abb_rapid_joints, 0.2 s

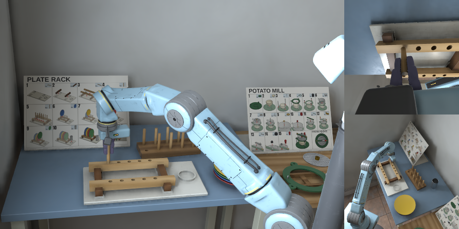R joints -9 50 -14 59 -13 86 2, 713 34 956, 0 1 -100, -51 -86 -1, 10. Torso joints 467. Camera -153 886 1638, 52 -75 -40, -80 -60 6
MoveAbsJ [-9.2,49.9,-14.0,58.9,-13.3,85.6,2.4], vmax, fine, tool0;
g_MoveTo 10.2;
Set_torso [466.5];

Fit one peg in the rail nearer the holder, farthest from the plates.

g_MoveTo 24.4;
